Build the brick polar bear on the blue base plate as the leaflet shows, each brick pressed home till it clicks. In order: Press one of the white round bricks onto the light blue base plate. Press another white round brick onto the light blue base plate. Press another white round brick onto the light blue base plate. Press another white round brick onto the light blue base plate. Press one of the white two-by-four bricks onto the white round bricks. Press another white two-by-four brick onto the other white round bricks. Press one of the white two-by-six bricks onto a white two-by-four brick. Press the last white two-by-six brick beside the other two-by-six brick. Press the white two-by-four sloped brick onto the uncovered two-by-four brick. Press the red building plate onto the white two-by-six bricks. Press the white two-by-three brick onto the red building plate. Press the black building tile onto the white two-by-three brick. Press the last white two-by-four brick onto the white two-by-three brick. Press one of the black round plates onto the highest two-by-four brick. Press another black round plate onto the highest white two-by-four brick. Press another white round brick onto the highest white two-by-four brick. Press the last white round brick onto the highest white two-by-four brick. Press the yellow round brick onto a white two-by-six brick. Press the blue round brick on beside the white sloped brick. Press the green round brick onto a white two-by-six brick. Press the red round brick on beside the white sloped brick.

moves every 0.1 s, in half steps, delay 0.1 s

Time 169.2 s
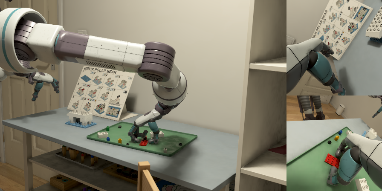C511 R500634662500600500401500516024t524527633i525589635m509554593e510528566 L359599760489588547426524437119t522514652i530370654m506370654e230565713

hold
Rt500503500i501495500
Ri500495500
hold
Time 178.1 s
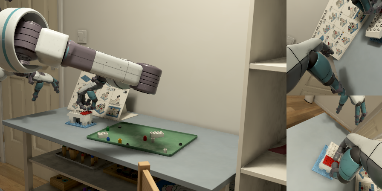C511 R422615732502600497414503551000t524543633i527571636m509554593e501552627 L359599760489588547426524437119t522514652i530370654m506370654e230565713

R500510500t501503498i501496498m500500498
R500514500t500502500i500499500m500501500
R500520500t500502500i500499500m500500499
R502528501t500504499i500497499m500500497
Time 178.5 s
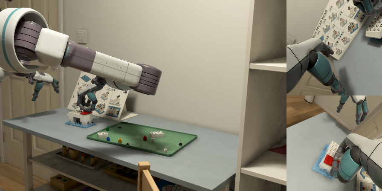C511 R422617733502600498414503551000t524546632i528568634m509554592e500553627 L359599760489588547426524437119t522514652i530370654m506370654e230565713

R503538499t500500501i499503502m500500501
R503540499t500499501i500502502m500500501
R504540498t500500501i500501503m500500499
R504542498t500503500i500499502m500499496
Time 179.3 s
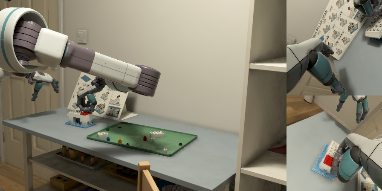C511 R422619733502600498414502551000t525549629i529565630m509554586e500555627 L359599760489588547426524437119t522514652i530370654m506370654e230565713

Rm500500496
hold
Rm500500496
R503504502t500503501i499499503m500500498
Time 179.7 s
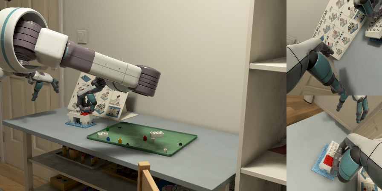C511 R422619733502600498414502551000t525549629i529565630m509554582e500555627 L359599760489588547426524437119t522514652i530370654m506370654e230565713

R504502498t500498502i499504504m500500504
R505500496t499492502i498510503m500500510
R504490493t499491502i498512503m500501511
R500480496t499492502i498511503
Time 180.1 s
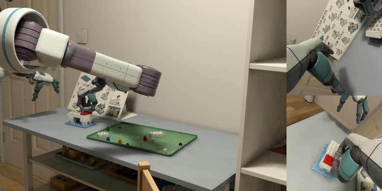C511 R423617733502600497414503551000t524543632i527573634m509554590e500554626 L359599760489588546426524437119t522514652i530370654m506370654e230565713

R500470500t500496501
R500470500i500501500
R500476500
R500484500
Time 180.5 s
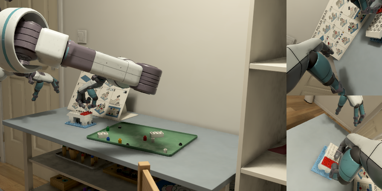C511 R422611732503600498414503551007t524539633i526578635m509555593e501552626 L359599760489588547426524437119t522514652i530370654m506370654e230565713

hold
hold
hold
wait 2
Rt501497505i499505507
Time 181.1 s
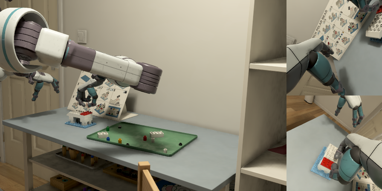C511 R422610732503600497414503551007t524539633i526578635m509555593e501551626 L359599760489588547426524437119t522514652i530370654m506370654e230565713

Rt500483516i496521517
R500500500t502463520i496540518
Rt500459514i497540510
Rt498469504i499530500
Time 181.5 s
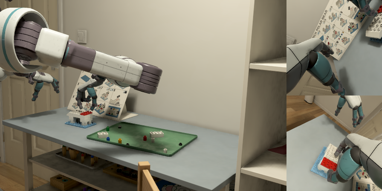C511 R422610732503600497414503551059t525506654i522616655m509555593e501551626 L359599760489588547426524437119t522514652i530370654m506370654e230565713

Rt497482499
Rt497490498
hold
hold
hold
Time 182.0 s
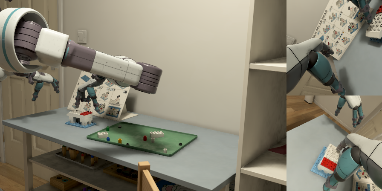C511 R422610732503600497414503551085t521486652i521629653m509555593e501551626 L359599760489588547426524437119t522514652i530370654m506370654e230565713

hold
R500498500t500504501i500497501
R502486497500494500500t500508501i500490502
R502474492500488500500t500511501i500487502
R511472478500480500500t500511500i500486501e509482493
R521476461500472500500t500510500i500489500e512480479
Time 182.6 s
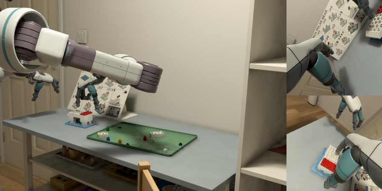C511 R423606730503600498410503543067t522498653i521616655m509555593e502549626 L359599760489588546426524437119t522514652i530370654m506370654e230565713

R532482442499466502500t500510500i500489500e517482464
R540488426499464502500t500511500i500489500
R545492413499464502500t500512500i500489500
R548494408499466502500t500511500i500496500
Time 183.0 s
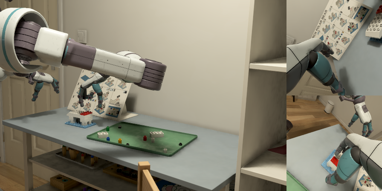C511 R432603715502600500402502518047t522511653i521602655m509555593e506545615 L359599760489588547426524437119t522514652i530370654m506370654e230565713

R552502405497468501500t500504500i500496500
R552510405497468501500t500503500
R548518412497466501500t500499500e512480437
R544530419497464501500t500506500i501493500m500500498e508482451
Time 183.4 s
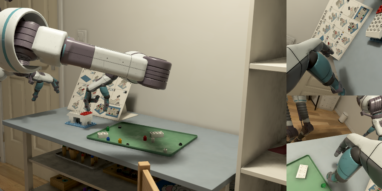C511 R442604695501600501400501494040t522516653i521598655m509555593e510541599 L359599760489588547426524437119t522514652i530370654m506370654e230565713

R534540436497466501500t500502500i500499500m499500500
R526548453497472501500i500501500
R516550470497476501500m500500501
R509548482498482499500
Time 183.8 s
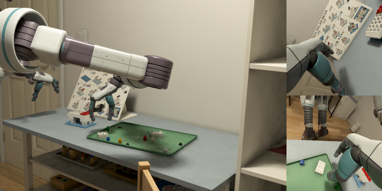C511 R448614684500600500404500472037t522518653i522597655m508555592e510541594 L359599760489588547426524437119t522514652i530370654m506370654e230565713

R505542491498488499500
R502530497498494499500
R498516499
hold
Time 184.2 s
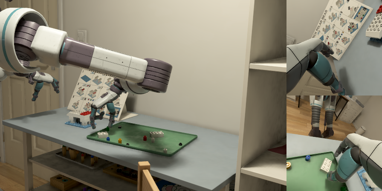C511 R449620683500600500406500466038t522518653i522598655m509555593e509544595 L359599760489588547426524437119t522514652i530370654m506370654e230565713

hold
hold
R505504491
R508508484
R507516485
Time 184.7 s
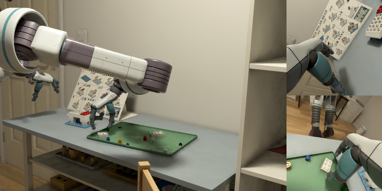C511 R449621682500600499406500467038t522518653i522598655m509555593e509544594 L359599760489588546426524437119t522514652i530370654m506370654e230565713

R502524492
R501528498
R499526502
R499520502
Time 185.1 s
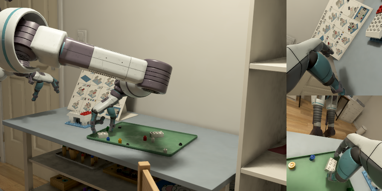C511 R450626680500600499406500466038t522518653i522598655m509555593e509546593 L359599760489588546426524437119t522514652i530370654m506370654e230565713

R500514500
hold
hold
hold
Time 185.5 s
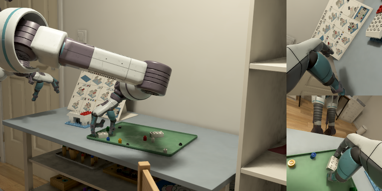C511 R450629680500600499406500466038t522518653i522598655m509555593e509546593 L359599760489588547426524437119t522514652i530370654m506370654e230565713

Rt500504500i500496500
Rt500505500i500495500
Rt500505500i500495500
Rt500504500i500495500
Rt500504500i501494500
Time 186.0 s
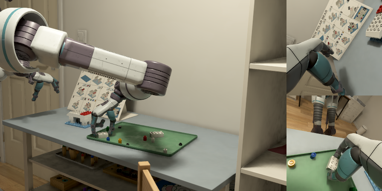C511 R450629680500600500406500466031t522523653i522593655m509555593e509546593 L359599760489588547426524437119t522514652i530370654m506370654e230565713

Ri501494500
Rt500499500i500499500
Rt501509498i501490498m500500499
Rt502521496i503480495m500499496
Rt502529493i504473492
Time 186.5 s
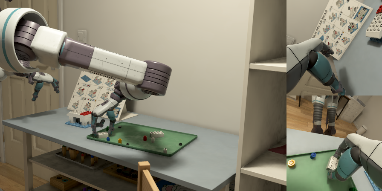C511 R450629680500600500406500466026t522525653i522589655m509555592e509546593 L359599760489588547426524437119t522514652i530370654m506370654e230565713

Rm500500496
R500498500t502528493i504472492m500500496
R500486500m500500496e503488499
R499464502500504500500m500500496e506478494
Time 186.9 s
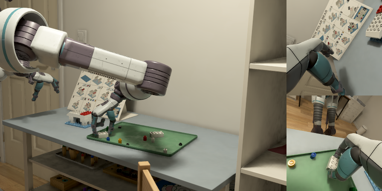C511 R450628680500600499406500466025t521526653i522588654m509554587e509545593 L359599760489588547426524437119t522514652i530370654m506370654e230565713

R495440509500512500500
R490422517500520500500m500500496
R480416537500526500500
R470426557499532502500t503528493m500500496
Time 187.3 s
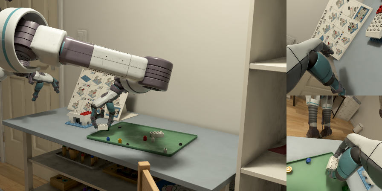C511 R448614683501600500403501477025t521526653i522588654m509554582e510541593 L359599760489588547426524437119t522514652i530370654m506370654e230565713

R461444577499536502500
R454464589500536500500m500501498e494508560
R450482596502534501500e489514568
R448494597502532501500e485520572
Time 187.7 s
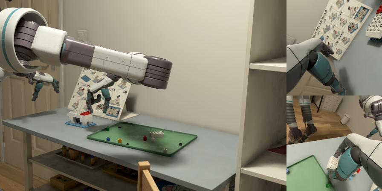C511 R439603700501600499400501503025t521526653i522588654m509555579e509543605 L359599760489588547426524437119t522514652i530370654m506370654e230565713

R450502596502534501500
R449508593503536499500
R456512581503536499500
R465516565503532499500
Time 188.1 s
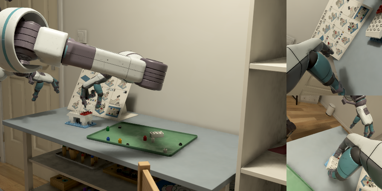C511 R428604721501600498404501529025t521526653i522587654m509555579e504548620 L359599760489588547426524437119t522514652i530370654m506370654e230565713

R477520547504528500500
R485522528504524500500
R492524514503518499500
R497524505503510499500
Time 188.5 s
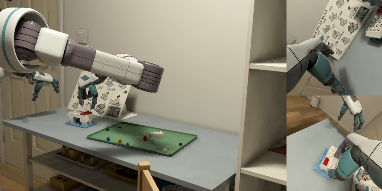C511 R423607730500600499412501548025t521526653i522587654m509555579e502550624 L359599760489588547426524437119t522514652i530370654m506370654e230565713

R499520502
hold
hold
R500500500500502500500
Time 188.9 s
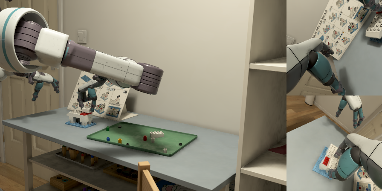C511 R423611730501600499413501550025t521526653i522587654m509555579e502551623 L359599760489588547426524437119t522514652i530370654m506370654e230565713

Re502492501
hold
hold
hold
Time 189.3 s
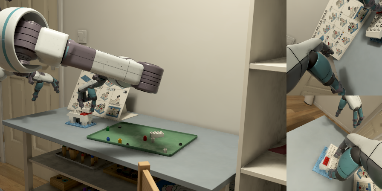C511 R423611730501600499414501551025t521526653i522587654m509555579e502550623 L359599760489588547426524437119t522514652i530370654m506370654e230565713

hold
R500502500500502500500
R500504500
R500506500
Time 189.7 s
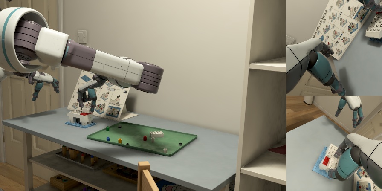C511 R423611730501600499414501552025t521526653i522587654m509555579e502551623 L359599760489588547426524437119t522514652i530370654m506370654e230565713

hold
R500504500
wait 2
R500504500
R500512500
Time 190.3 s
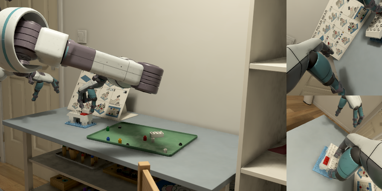C511 R423612730501600499414501552025t522526653i522587654m509555579e502551623 L359599760489588547426524437119t522514652i530370654m506370654e230565713

R500520500
R500524500
R500522500
R500526500
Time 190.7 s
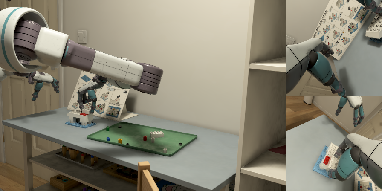C511 R423613730501600500414500552025t522526653i522587654m509555579e502552623 L359599760489588547426524437119t522514652i530370654m506370654e230564713

hold
hold
hold
hold
R502502501t501515497i502486497
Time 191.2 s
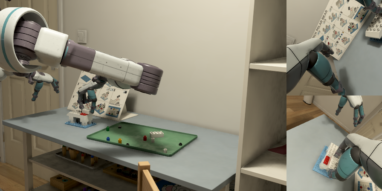C511 R423613731501600500414501552025t522526653i522587654m509555579e502552623 L359599760489588547426524437119t522514652i530370654m506370654e230565713

Rt501500500i500499500
R500504500t500499500i500501500
hold
Rt499500500
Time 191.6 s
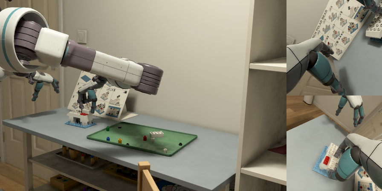C511 R423613731501600499414501551029t522523653i522589654m509555579e502552623 L359599760489588547426524437119t522514652i530370654m506370654e230565713

R500498500t500499500i500501500
R500484500t500496500i499504500m500500501
R500470500t500494500i499508500m500499507
R500464500t500496500m500500507
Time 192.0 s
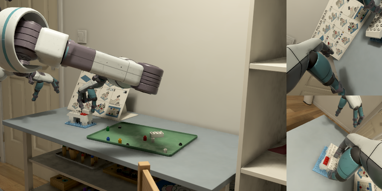C511 R423610731501600499414501552034t521520653i522593654m509555580e502551623 L359599760489588547426524437119t522514652i530370654m506370654e230565713

R500468500i500504500m500500507
R500482500m500500507
Rt500501500m500500507
hold
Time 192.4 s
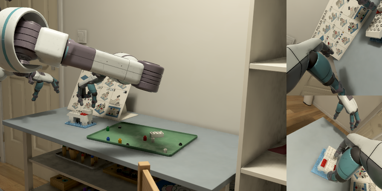C511 R423605730501600499414501551037t521518653i522597654m509554590e503549623 L359599760489588547426524437119t522514652i530370654m506370654e230565713

hold
Rt500499500i500502500
Rt500492502i499510502
Rt500481501i499520501
Rt500473499i500527498
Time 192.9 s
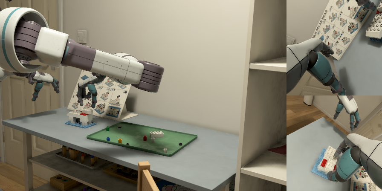C511 R423605730501600499414501552045t521514654i521604656m509555592e503549623 L359599760489588547426524437119t522514652i530370654m506370654e230565713

Rt500477498i501519498
Rt500484497i501513497
hold
hold
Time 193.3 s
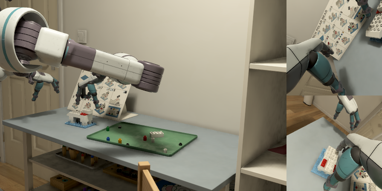C511 R423605730501600499414501552084t521487652i521628653m509555592e503549623 L359599760489588547426524437119t522514652i530370654m506370654e230565713

Ri500501500
hold
hold
hold
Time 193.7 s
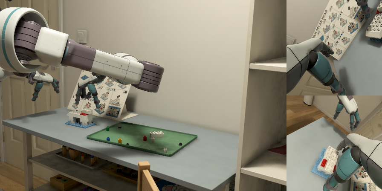C511 R423605731501600499414501552086t521486652i521630653m509555592e503549623 L359599760489588547426524437119t522514652i530370654m506370654e230565713

R504486500500510500500t500507502i500499501
R513472498500522500500t500511502i500496502
R532470494500538500500t500513502i500493502
R556476489500550500500t500513500i500490501e522470443
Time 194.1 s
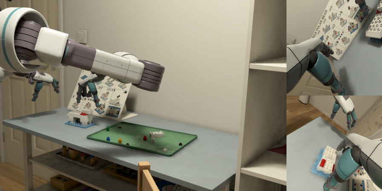C511 R425602730501600499421501561077t521494653i521627653m509555592e505547619 L359599760489588546426524437119t522514652i530370654m506370654e230565713

R582482484500556500500t500510500i500490501e525466427
R604488483503558499500t500509499i500491499e523468418
R614500482503558499500t500508499i500491499e519472418
R615510480500556500500t501509496i500490500
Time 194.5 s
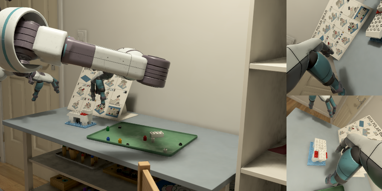C511 R441598728501600499449501586059t521506653i522615655m509555592e509541607 L359599760489588546426524437119t522514652i530370654m506370654e230565713

R607532481500556500500t501510489i500490496
R595554485501556498500t502511482i501490490
R569570490501550498500t502508484i502490485
R544576494501540498500i502491485
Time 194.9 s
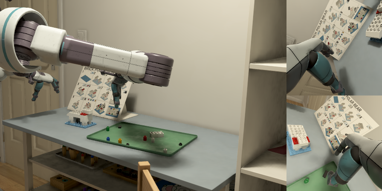C511 R467606723500600499495501600035t523521639i522599648m509555592e510539592 L359599760489588547426524437119t522514652i530370654m506370654e230565713

R523574497499528497500t500504497i501496492
R510564499499520497500t500503499i501496495e494522506
R503548499501512498500t500504499i500498501m500500499
R498534499t500498500i500500499m500500501
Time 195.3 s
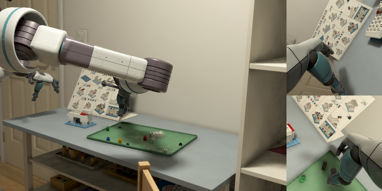C511 R472621723500600499515501599027t524526633i524592636m509555592e509544592 L359599760489588547426524437119t522514652i530370654m506370654e230564713

R498520499t500498501i500498499
Rt500504500i501493496m500499498
Rt501500500i500501500m499500500
Rt500500499i500502500
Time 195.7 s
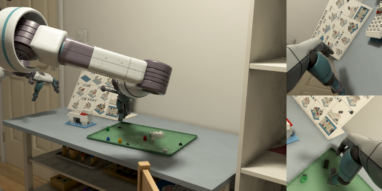C511 R471624723500600499516501599024t524527634i525587634m509554592e509545592 L359599760489588547426524437119t522514652i530370654m506370654e230564713

R497502501500502500500t500498500m500500501
R492504502
R485510502
R485520502
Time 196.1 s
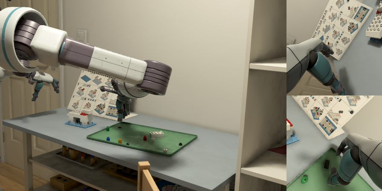C511 R470625723500600499517500599027t524526633i525591635m509554593e508546593 L359599760489588547426524437119t522514652i530370654m506370654e230564713

R490528501
R497530501
R500530500
R500526500
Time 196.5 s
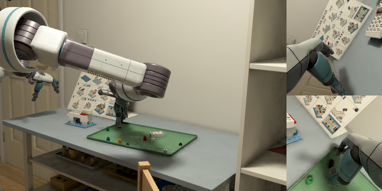C511 R468631723500600499516501599027t524526633i525591635m509554593e507550594 L359599760489588546426524437119t522514652i530370654m506370654e230564713

R500520500
R500516500
R500514500
R500510500
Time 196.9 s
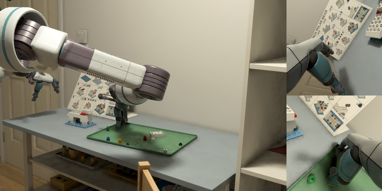C511 R468635723500600500516500599027t524526633i525591634m509554593e507551594 L359599760489588547426524437119t522514652i530370654m506370654e230564713

Ri500500501
R500506500498500499500
R500504500i499500502
hold
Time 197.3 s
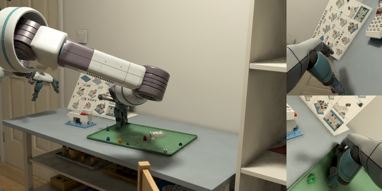C511 R468635723501600500516500599026t524526633i525590634m509554593e507551595 L359599760489588547426524437119t522514652i530370654m506370654e230564713

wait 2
Rt500502500i500499501
R501504498t500505500i500495501
Rt500505500
R499504497t500504500i501495500
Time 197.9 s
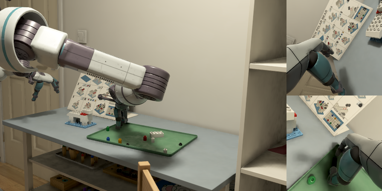C511 R468635724501600500516500599023t524528633i525588635m509554593e507551595 L359599760489588547426524437119t522514652i530370654m506370654e230564713

R499504497t500503500i501495500
Ri501495500
Rt500502500i501495500
R501502498t500502500i500495500
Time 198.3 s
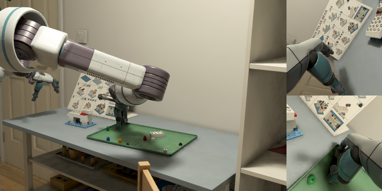C511 R468635723501600500516500599016t524532633i526583635m509554593e507551595 L359599760489588547426524437119t522514652i530370654m506370654e230564713

Rt500503500i500495500
Rt500499500i500499500
Rt500501499i500498499m500500499
Rt500502498i500497498m500500496
